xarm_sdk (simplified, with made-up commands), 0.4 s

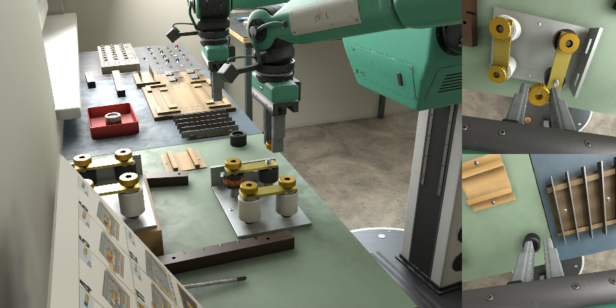R 496 -134 122, 0 1 -100, -19 -98 -1, 15. L 498 176 123, 1 0 -100, -8 -100 0, 29. Base. Camera 879 964 504, -32 -85 -42, -93 37 -3
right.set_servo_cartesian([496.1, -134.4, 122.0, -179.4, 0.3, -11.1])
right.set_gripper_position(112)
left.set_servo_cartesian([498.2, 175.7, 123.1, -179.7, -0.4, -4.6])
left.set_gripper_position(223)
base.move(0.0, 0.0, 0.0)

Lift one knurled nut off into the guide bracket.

right.set_servo_cartesian([496.3, -134.4, 122.3, -179.5, 0.3, -11.1])
left.set_servo_cartesian([501.8, 192.6, 114.5, -179.7, 0.1, -52.6])
left.set_gripper_position(147)
base.move(0.0, -0.1, 0.0)
